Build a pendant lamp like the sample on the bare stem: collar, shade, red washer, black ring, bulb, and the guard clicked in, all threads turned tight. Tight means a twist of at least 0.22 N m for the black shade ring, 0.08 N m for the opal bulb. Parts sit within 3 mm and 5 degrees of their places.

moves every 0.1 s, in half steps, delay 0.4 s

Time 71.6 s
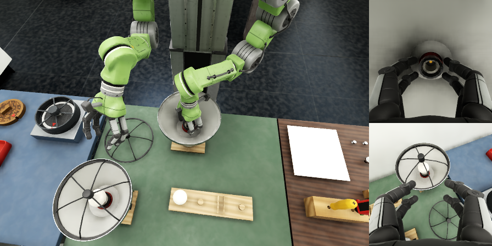C561 R436638313468574441412500548057t518463646i518536647m482536647r482464647e460627418 L502681351500600499567500426052t518534647i518466647m482466646r482534646e557640400

L502498501500396500500e500500500
Re501504498 L501498503502394501500e500494500
L499500502501396503500
L502500501500398500500e498506499
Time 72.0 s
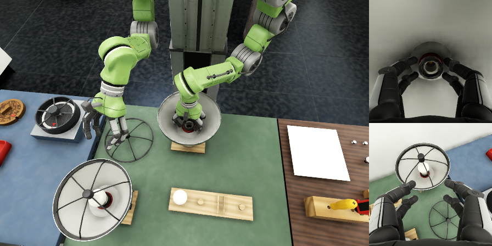C561 R436638313468574441412500548057t518463646i518536647m482536647r482464647e460627418 L502681351500600499600500492052t518534647i518466647m482466646r482534646e557642400

L500498500500408500500e498498499
L499500502500424500500
L501500503500446500500
L501498503500464500500
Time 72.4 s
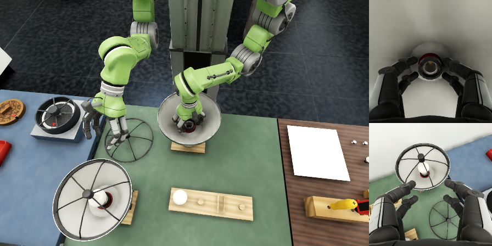C561 R436638313468574441412500548057t518463646i518536647m482536647r482464647e460628418 L502681351500600500577500564052t518534647i518466647m482466646r482534646e557643399

L502498501500482500500
hold
hold
hold
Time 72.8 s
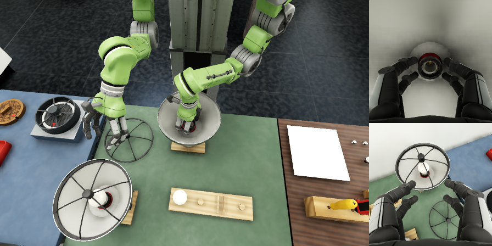C561 R436638313468574441412500548057t518463646i518536647m482536647r482464647e460627418 L502681351500600500543500590052t518534647i518466647m482466646r482534646e556643399

Lt500495500i500505500m500505500r500495500
L499500502499502502500
L499500502499504502500t500495500i500505500
L502500501498506499500t500494500i500505500m500505500r500495500
L502498501498508499500t500494500i500506500m500505500r500495500
L501498503500510500500t500494500m500505500
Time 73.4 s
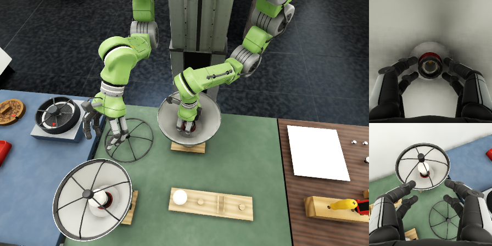C561 R436638313468574441412500548057t518463646i518536647m482536647r482464647e460627418 L502681351500600500541500591048t518531647i518468647m482468646r482532646e556643399

L499500502500516500500t500500499i500501499m500499500r500499500
L499500502500526500500t500492497i500512496m500511497r500490497
L501500503500546500500t500484494i500522492m500522493r500479493
L501498503500566500500t500478492i500529489m500530489r500471489
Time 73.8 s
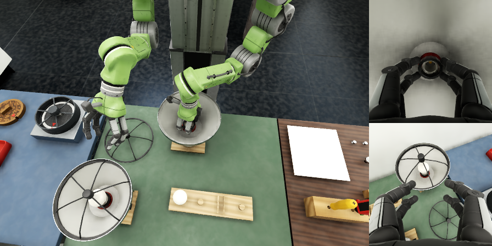C561 R436638313468574441412500548057t518463646i518536647m482536647r482464647e460627418 L502681351500600499546501589038t518526647i518473647m482472647r482527647e557643399

L502498501500588500500t500480493
L499498502500604500500r500473490
L501498503498612499500
L501498503498614499500
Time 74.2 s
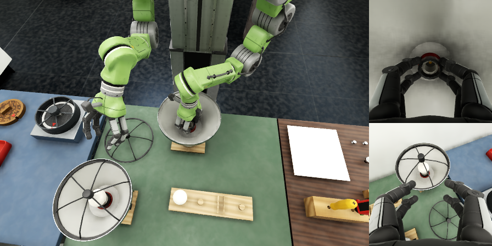C561 R436638313468574441412500548057t518463646i518536647m482536647r482464647e460627418 L502681351500600500567501574033t518524646i518475646m482473646r482526646e557642400

L499498502500614500500
L499498502500614500500
L499498502500614500500
L499498502498614499500
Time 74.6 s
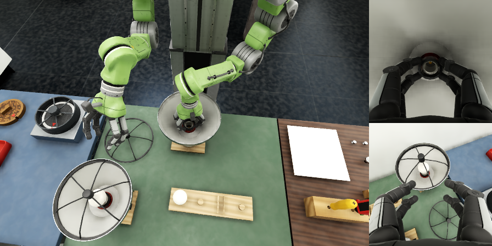C561 R436638313468574441412500548057t518463646i518536647m482536647r482464647e460627418 L502682351500600499600501508032t519523646i518475646m482474646r482525646e558639401

L499498502498614499500
L499498502500614500500
L501498503500614500500
L501498503498614499500
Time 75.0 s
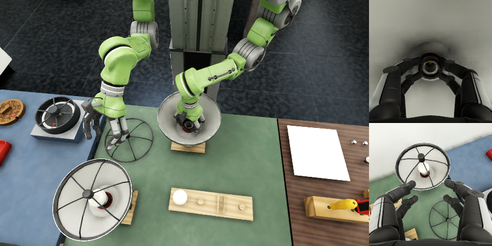C561 R436638313468574441412500548057t518463646i518536647m482536647r482464647e460627418 L502682350499600500573500431032t519523646i518476646m482474646r482525646e558635401

L499498504498616499500
L501498504500616500500
L501498503500614500500
L501498503498614499500
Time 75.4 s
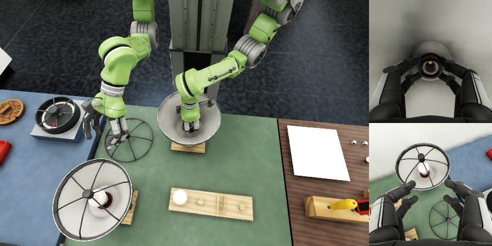C561 R436638313468574441412500548057t518463646i518536647m482536647r482464647e460627418 L502682350499600500498500400032t519523646i518476646m482474646r482525646e559632401

L501498504498614499500
L501498504500614500500
L501498503500614500500e500496500
L501498503500614500500
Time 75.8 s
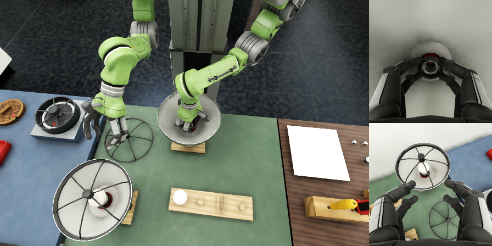C561 R436638313468574441412500548057t518463646i518536647m482536647r482464647e460627418 L502682350500600500424500435032t519523646i518476646m482475646r482526646e559628402

L501498504498614499500e500500500
Re501500498 L501498504500612500500e500506500
L501498503500598500500
L501498503500578500500i501526490m501527489r501473489
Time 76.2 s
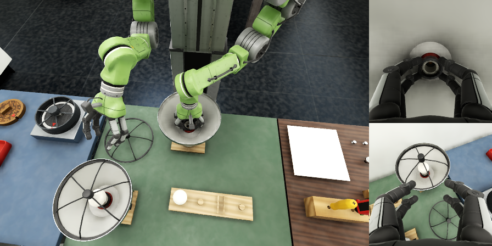C561 R436638313468574441412500548057t518463646i518536647m482536647r482464647e460628418 L502682350500600500401500512032t519523646i518476646m482475646r482526646e559627402

L501498503500556500500
L501498503500536500500t499484494i501522492m501523491r501476491
L501498503500518500500t499486496i501520494m501521493r501479493
Li501520494m501520493r501479493
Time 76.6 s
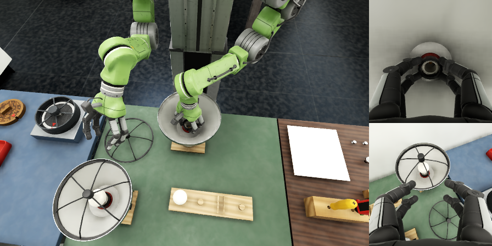C561 R436638313468575441412500548057t518463646i518536647m482536647r482464647e459628418 L502682350500600500436500577032t519523646i518476646m482474646r482525646e559626402

Lt499484494i501523492m501523491r501477491
Lt499487495i502519494m502519493r502481493
Lt499490497i501514496m501515496r501485496
L501498503500498500500t500497499i500505499m500505499r500495499
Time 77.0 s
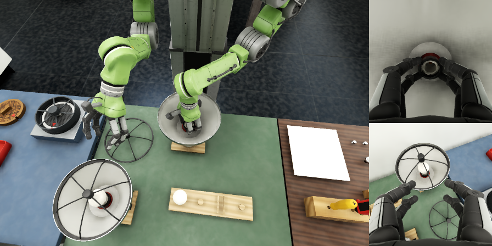C561 R436638313468574441412500548057t518463646i518536647m482536647r482464647e459628418 L502682350500600500455500589032t519523646i518475646m482474646r482525646e559626402

L501498503500496500500t500501500i500499500m500500501r500501500
L501498503500494500500t500501500i500499500m500499500r500501500
L501498503500490500500t500502500i500499500m500499500r500502500
L501500503500482500500t500502500i500498500m500498499r500502500
L501500503500472500500t500507500i500495500m500495500r500506500
L503500503500456500500t500508500i500492500m500493500r500507500
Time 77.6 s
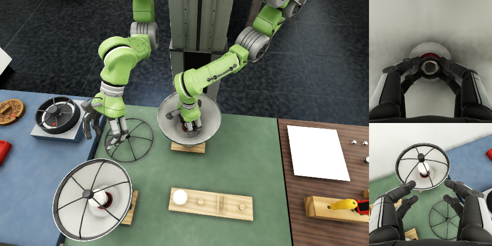C561 R436638313468574441412500548057t518463646i518536647m482536647r482464647e459628418 L502682350500600500453500589036t519525647i518473647m482472647r482527646e559626402

L502500501499436502500m500495500r500505500
L500500500499416502500t499503500i500497500m500498500
L500500500500404500500
L501500503500398500500
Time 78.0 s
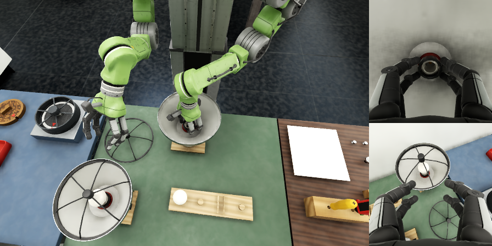C561 R436638313468574441412500548057t518463646i518536647m482536647r482464647e460628418 L502682351500600500440500580044t519530647i518470647m482469647r482530646e559627402

L499500502500396500500
L499500502500396500500
L502498501500394500500
L502500501500394500500
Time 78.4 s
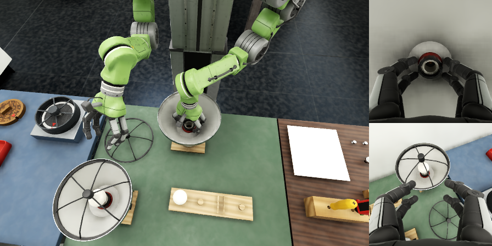C561 R436638313468574441412500548057t518463646i518536647m482536647r482464647e460628418 L502682350499600500404500529053t518534647i518465647m482465647r482534646e559630402

L502500501500396500500
L499500502500396500500
L499498502502396501500
L499498502502396501500
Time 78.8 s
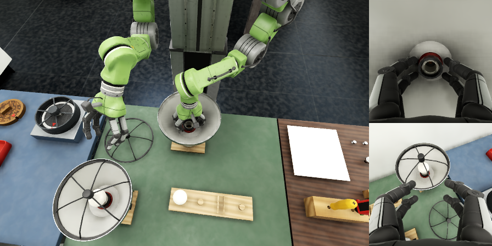C561 R436638313468574441412500548057t518463646i518536647m482536647r482464647e459628418 L502682351500600499411499454053t518534647i518466647m482465647r482534646e559634401

L500500500500396500500
L502500501500396500500
L501500503500394500500
L501500503500394500500
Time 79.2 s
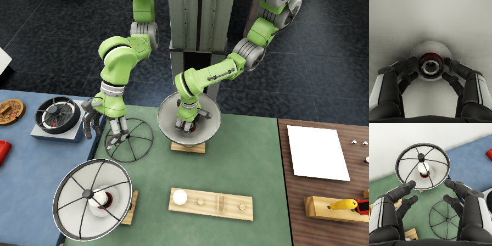C561 R436638313468574441412500548057t518463646i518536647m482536647r482464647e459628418 L502682351500600500468500405053t518534647i518466647m482465647r482534646e558638400

L500500500500396500500
L500500500500396500500
L499498502502396501500e498502499
L501498503501396503500e501494503
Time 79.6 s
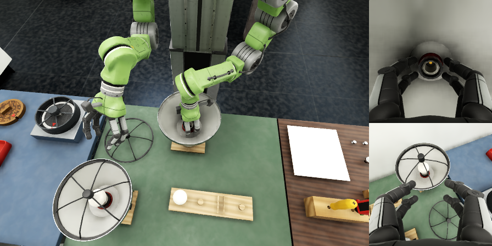C561 R436638313468574441412500548057t518463646i518536647m482536647r482464647e459628418 L502682351500600499543500410053t518534647i518466647m482465647r482534646e557642400

L501500503500396500500
L501502503500394500500e500504500
L500498500500394500500e498498499
L502498501500396500500e500498500
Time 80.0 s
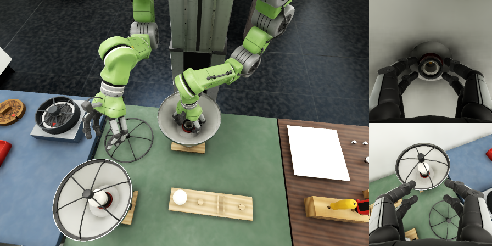C561 R436638313468574441412500548057t518463646i518536647m482536647r482464647e460627418 L502682350500600500593500464053t518534647i518466647m482465647r482534646e557643400

L502500501500398500500e500500500
L501500503499408502500
L499500502499424502500
L499498502500446500500
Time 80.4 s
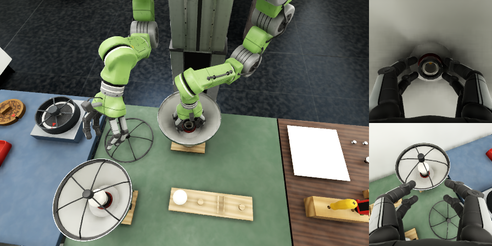C561 R436638313468574441412500548057t518463646i518536647m482536647r482464647e460627418 L502682350500600500592500540053t518534647i518466647m482465647r482534646e557643399

L500498500500464500500
L502500501500482500500
L502500501500494500500
hold
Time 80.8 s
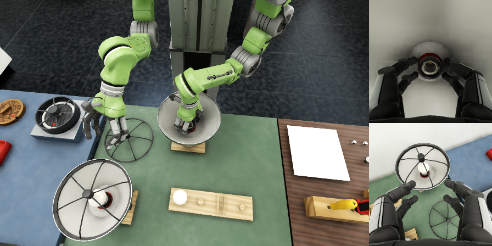C561 R436638313468574441412500548057t518463646i518536647m482536647r482464647e460627418 L502682351500600499552501586053t518534647i518466647m482465647r482534646e556645399

hold
L499498502500502500500t500495500i500505500m500505500r500495500
Le504486506
L501500503500504500500t500495500i500505500m500505500
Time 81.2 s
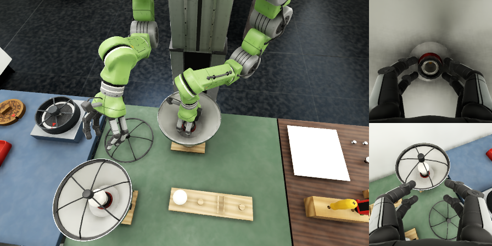C561 R436638313468574441412500548057t518463646i518536647m482536647r482464647e460627418 L502682350500600500541500591053t518534647i518466647m482465647r482534646e556645399

L501500503500506500500t500495500i500505500m500505500r500495500
L500498500499508502500t500495500i500505500m500505500r500495500
L500498500500510500500t500495500i500505500m500505500
L502500501500516500500t500498500i500505500m500500499r500499500
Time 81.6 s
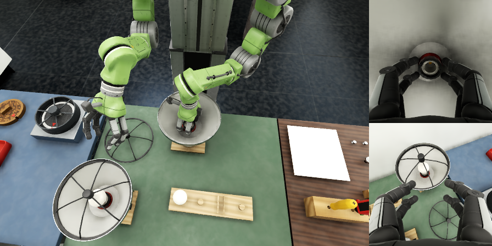C561 R436638313468574441412500548057t518463646i518536647m482536647r482464647e460627418 L502682351500600500542500591044t518530647i518470647m482470647r482530646e556644399

L501500503500526500500t500496499i500506499m500506499r500494499
L501500503500546500500t500488496i500517495m500517495r500483495
L501500503500566500500t500485495i500521493m500522493r500479493
L501500503500588500500
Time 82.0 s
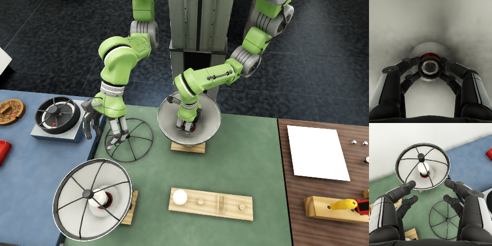C561 R436638313468574441412500548057t518463646i518536647m482536647r482464647e460627418 L502682350500600500549500587037t518526647i518473647m482473647r482527647e556644399

L499498502500604500500t500486495i500521492m500522493r500480493
L499498502499612502500t500484494i500524491m500524492r500477492
L499498502499614502500t500482493i500526490m500527490r500474490
L499498502500614500500t499481493i500527489r500473489
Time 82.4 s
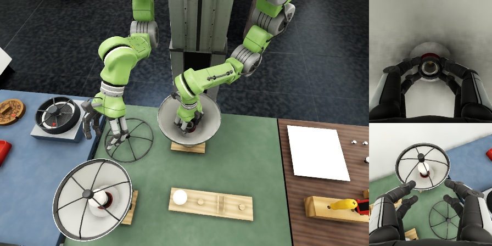C561 R436638313468574441412500548057t518463646i518536647m482536647r482464647e460627418 L502682351500600500583500556033t519524646i518475646m482474646r482525646e557642400

L499498502500614500500
L499498502500614500500
L499498504499614502500
L499498504499616502500
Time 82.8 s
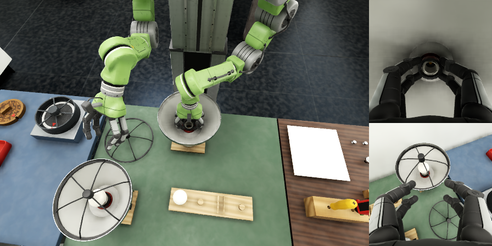C561 R436638313468574441412500548057t518463646i518536647m482536647r482464647e460627418 L502682350500600500597501477032t519524646i518475646m482475646r482525646e557639400

L499498504500614500500
L499498504500614500500
L501498504500614500500
L501498504499614502500
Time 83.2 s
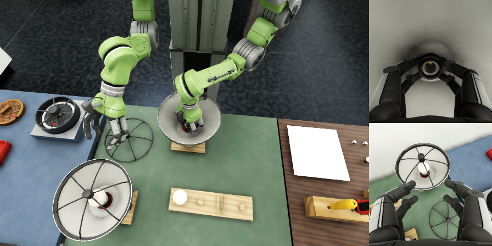C561 R436638313468574441412500548057t518463646i518536647m482536647r482464647e460627418 L502683350499600501548501412032t519524646i518476646m482475646r482525646e558635401

L501498504500614500500
L501498504500614500500
L501498504500614500500
L501498504500614500500
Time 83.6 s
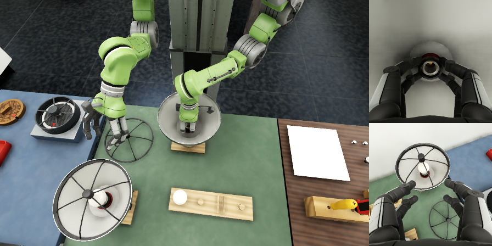C561 R436638313468574441412500548057t518463646i518536647m482536647r482464647e460627418 L502683350500600501467501406032t519524646i518476646m482475646r482525646e558632401

L501498504500614500500
L501498504500614500500
L501498504500614500500e501496503
L503498505500614500500
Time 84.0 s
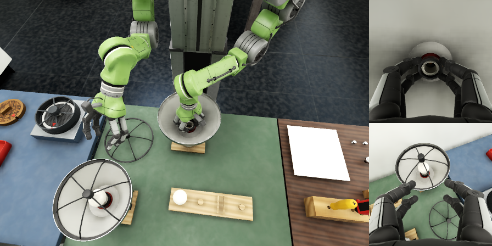C561 R436638313468574441412500548057t518463646i518536647m482536647r482464647e460627418 L502683350501600500408501461032t519524646i518475646m482475646r482525646e559628401

Re500500500 L503498503500612500500e501504503
L501498503500596500500
L501498503500578500500
L501498503500556500500
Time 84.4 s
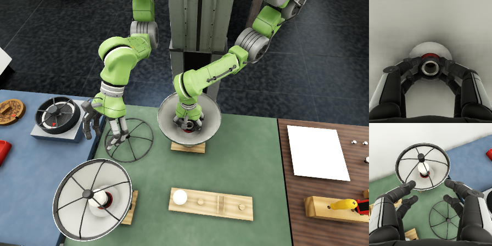C561 R436638313468574441412500548057t518463646i518536647m482536647r482464647e459627418 L502683350501600500409501543033t519524646i518475646m482475646r482525646e559626402

L501498503500536500500
L501498503500518500500
hold
hold
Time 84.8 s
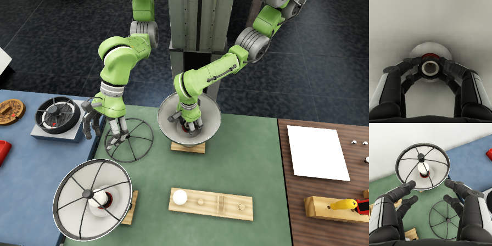C561 R436638313468574441412500548057t518463646i518536647m482536647r482464647e460627418 L502683350500600499448501586032t519524646i518475646m482475646r482525646e559626402

L501498503500498500500t499486495i501521493m501521493r501480493
L501498503500496500500t500495498i500507498m500507498r500493498
L501498503500492500500t500501500i500499500m500499500r500501500
L501496503500490500500t500501500i500499500m500499500r500501500
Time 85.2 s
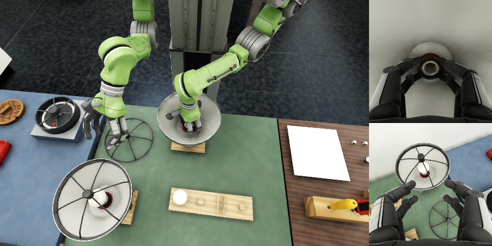C561 R436638313468574441412500548057t518463646i518536647m482536647r482464647e460627418 L502683350500600500455501590032t519524646i518475646m482475646r482525646e559625402

L501496503500482500500t500502500i500499500m500499500r500502500
L501494503500472500500t500502500i500498500m500499500r500502500
L501492503500454500500t500506500i500495500m500495500r500506500
L501490503500436500500t500507500i500493500m500493500r500507500
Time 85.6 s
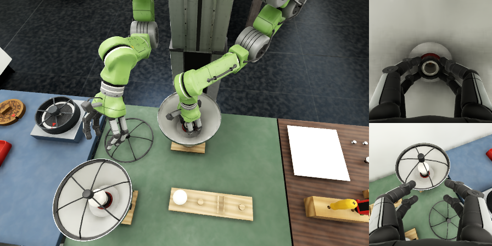C561 R436638313468574441412500548057t518463646i518536647m482536647r482464647e460627418 L502683350500600500451500587037t519526646i518473646m482473646r482526646e559626402

L501492503500418500500i500493500r500505500
L502496501500404500500i500496500m500497500
L500498500500396500500i500499500
L500500500500394500500
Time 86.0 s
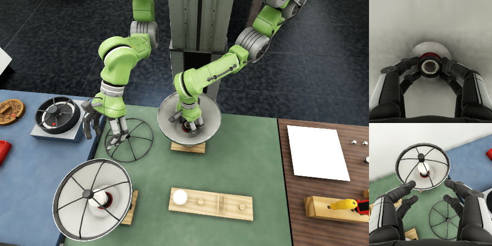C561 R436638313468574441412500548057t518463646i518536647m482536647r482464647e460627418 L502681351500600500426500567046t519531646i518469647m482469647r482531646e559627401

L502500501500396500500
L502500501500394500500
L499498502500394500500
L499498502500396500500
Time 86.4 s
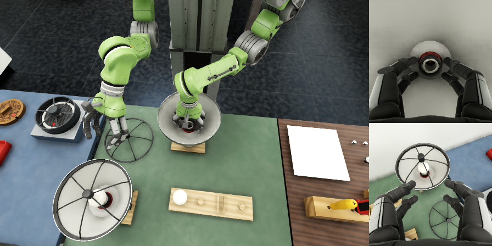C561 R436638313468574441412500548057t518463646i518536647m482536647r482464647e460627418 L502681351500600500400500500053t519534646i518465647m482466646r482533646e559630401

L499500502500396500500
L501500503500394500500
L502500501500394500500
L500500500500394500500
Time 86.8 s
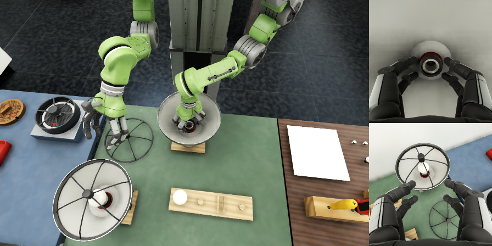C561 R436638313468574441412500548057t518463646i518536647m482536647r482464647e460627418 L502681351500600500428500431052t519534646i518466647m482466646r482533646e558634401

L499500502501394498500
L501498503501396498500
L501498503500396500500
L500500500500396500500e498506499
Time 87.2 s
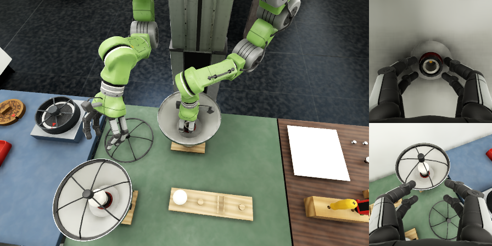C561 R436638313468574441412500548057t518463646i518536647m482536647r482464647e460627418 L502681350499600500498500400052t519534646i518466647m482466646r482533646e558639400

L500500500500394500500
L502500501500394500500e500502500
Re499508496 L501500503500396500500e502498501
L499500502500396500500e502496501
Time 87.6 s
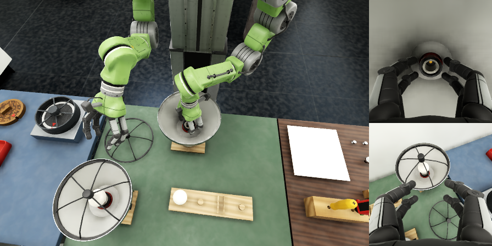C561 R436638313468574441412500548057t518463646i518536647m482536647r482464647e460627418 L502681351500600500568500426052t519534646i518466647m482466646r482533646e557641400

L501500503500396500500e502498501
L502498501500396500500
L502498501499408502500e500502500
L500500500499424502500
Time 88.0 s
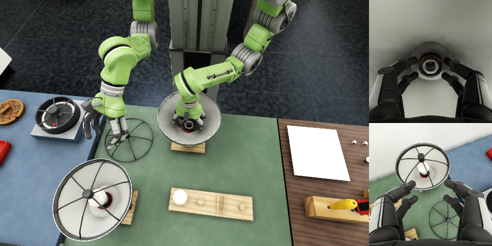C561 R436638313468574441412500548057t518463646i518536647m482536647r482464647e460628418 L502681351500600500600500494052t519534646i518466647m482466646r482533646e557641399

L499500502500446500500
Re500502500 L501500503500464500500e500498500
L501498503500482500500
L501498503500494500500
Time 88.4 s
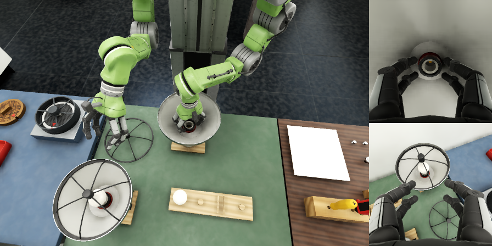C561 R436638313468574441412500548057t518463646i518536647m482536647r482464647e460627418 L502681351500600500582500557052t519534646i518466647m482466646r482533646e557642400

hold
hold
L500502500500490500500
L500504500500480500500
